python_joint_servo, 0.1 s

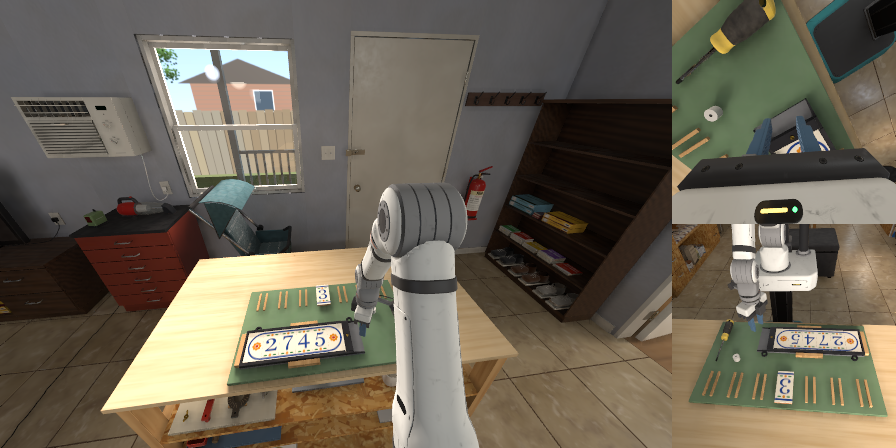R joints 5 25 124 0 31 115, 484 -35 85, 0 0 -100, -87 49 0, 35. Torso joints 531. Camera 14 136 749, 87 -14 -48, -16 -99 0
arm.servo_j([0.082, 0.440, 2.164, 0.000, 0.542, 1.999])
arm.gripper.move(0.035)
torso.move(0.531)

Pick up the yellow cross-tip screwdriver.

arm.servo_j([0.151, 0.432, 2.180, -0.004, 0.533, 1.488])
arm.gripper.move(0.045)
